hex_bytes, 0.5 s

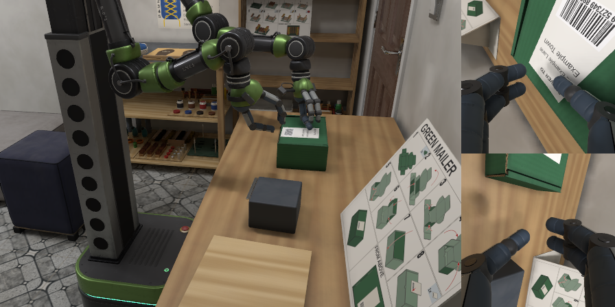R 114 405 1006, 69 72 10, 71 -69 13, 18, tips 0 -18 145, 12 17 147, -12 17 146. L 244 463 1158, 17 65 -74, -13 76 64, 30, tips 0 26 147, 12 -21 147, -12 -21 146. Base. Camera 1378, -1 44 90, 100 1 0

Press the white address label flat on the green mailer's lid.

800800800800800800DC68008008008008008008008008007C472A82B8088037F9BD28007D77F2800800800800800800800800800
